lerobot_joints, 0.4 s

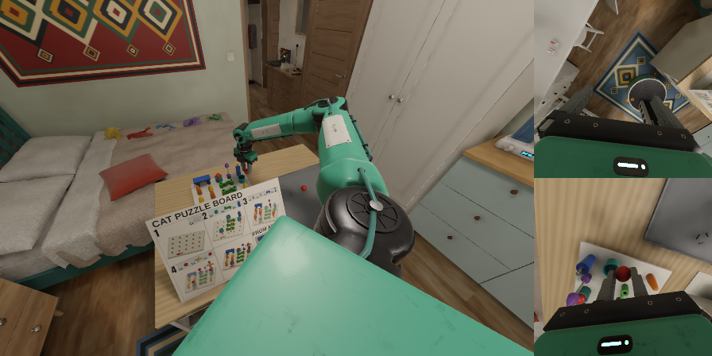R joints 92 68 -116 79 -84 66 -80, 582 -577 102, 0 1 -100, -100 2 0, 28. L joints 141 67 -124 99 110 -101 28, 519 460 447, 0 0 -100, 0 -100 0, 110. Torso joints 735. Base. Head -55 43. Camera 102 -68 695, 42 -60 -68, -82 -57 0
{"right_j1.pos": 92.4, "right_j2.pos": 67.8, "right_j3.pos": -116.2, "right_j4.pos": 78.6, "right_j5.pos": -83.5, "right_j6.pos": 66.3, "right_j7.pos": -79.7, "right_grip.pos": 26, "left_j1.pos": 140.5, "left_j2.pos": 67.5, "left_j3.pos": -124.0, "left_j4.pos": 99.1, "left_j5.pos": 109.6, "left_j6.pos": -100.7, "left_j7.pos": 27.9, "left_grip.pos": 100, "t1.pos": 735.3, "forward.pos": 0.0, "left.pos": 0.0, "turn_left.pos": 0.0, "pan.pos": -55.1, "tilt.pos": 43.0}

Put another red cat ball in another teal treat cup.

{"right_j1.pos": 89.3, "right_j2.pos": 62.4, "right_j3.pos": -115.4, "right_j4.pos": 72.4, "right_j5.pos": -81.7, "right_j6.pos": 64.2, "right_j7.pos": -80.8, "right_grip.pos": 0, "left_j1.pos": 140.6, "left_j2.pos": 67.6, "left_j3.pos": -124.0, "left_j4.pos": 99.2, "left_j5.pos": 109.6, "left_j6.pos": -100.7, "left_j7.pos": 27.9, "left_grip.pos": 100, "t1.pos": 735.3, "forward.pos": 0.0, "left.pos": 0.0, "turn_left.pos": 0.0, "pan.pos": -55.0, "tilt.pos": 43.0}
